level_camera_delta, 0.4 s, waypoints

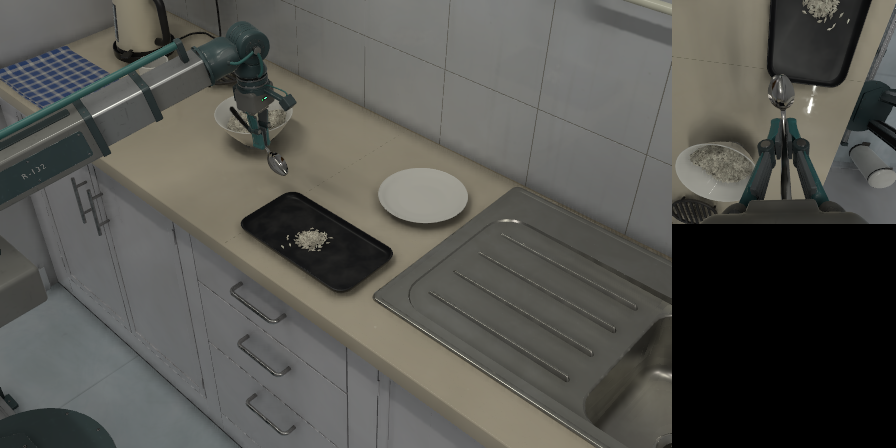R -180 981 1467, 5 100 -3, -57 0 -82, 5. Base. Camera 1131, -1 64 77, 100 2 0

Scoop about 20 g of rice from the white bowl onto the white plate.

R434496603488468476495 B500500500
